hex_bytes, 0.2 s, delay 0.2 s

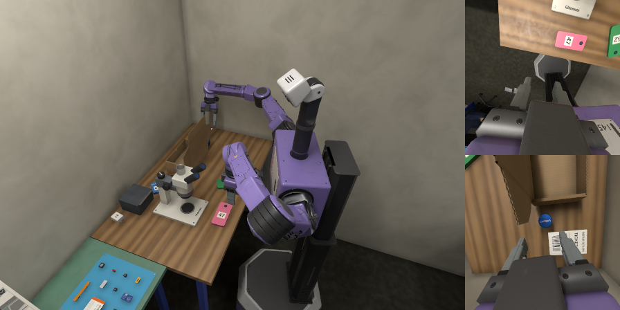R -129 916 1435, -5 96 -28, -96 2 27, 66. L 19 797 721, -1 100 0, 34 1 94, 45. Base. Camera 1084, 1 63 77, 100 -2 0

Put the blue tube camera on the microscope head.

7F58058D282981277A4B6800800800800800800847800800800
